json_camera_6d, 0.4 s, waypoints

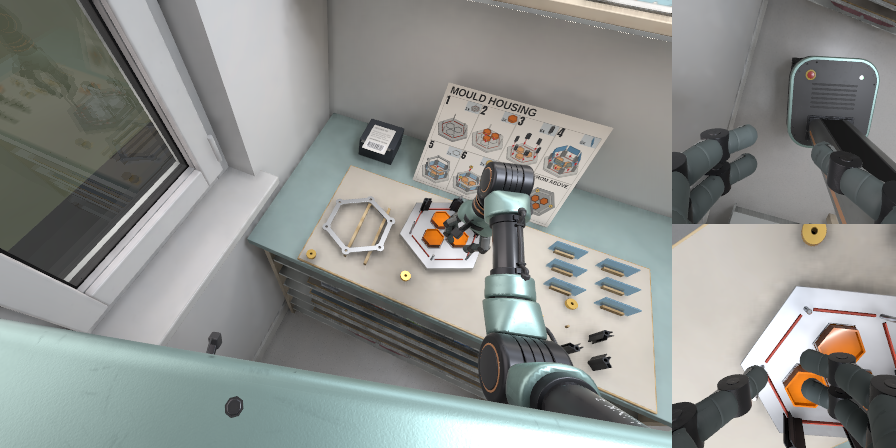R 306 43 781, -1 51 86, -63 -67 39, 23, tips 0 -20 145, 12 19 146, -12 20 146. L -225 330 641, 0 52 86, 99 13 -8, 38, tips 0 28 146, 12 -27 147, -12 -27 147. Base. Camera 826, 0 -52 -86
{"right": {"position": [0.306, 0.043, 0.781], "rotation": [-0.779, 0.536, -0.325, -0.626, -0.673, 0.393], "gripper": 0.023, "thumb": [0.000, -0.020, 0.145], "index": [0.012, 0.019, 0.146], "middle": [-0.012, 0.020, 0.146]}, "left": {"position": [-0.225, 0.330, 0.641], "rotation": [0.151, -0.847, 0.510, 0.988, 0.130, -0.077], "gripper": 0.038, "thumb": [0.000, 0.028, 0.146], "index": [0.012, -0.027, 0.147], "middle": [-0.012, -0.027, 0.147]}, "base": [0.000, 0.000, 0.000]}

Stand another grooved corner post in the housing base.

{"right": {"position": [0.431, 0.135, 0.725], "rotation": [-0.617, 0.674, -0.406, -0.787, -0.530, 0.316], "gripper": 0.023, "thumb": [0.000, -0.020, 0.146], "index": [0.012, 0.020, 0.146], "middle": [-0.012, 0.020, 0.146]}, "left": {"position": [-0.225, 0.330, 0.641], "rotation": [0.152, -0.847, 0.510, 0.988, 0.131, -0.076], "gripper": 0.038, "thumb": [0.000, 0.028, 0.146], "index": [0.012, -0.027, 0.147], "middle": [-0.012, -0.027, 0.147]}, "base": [0.000, 0.000, 0.000]}
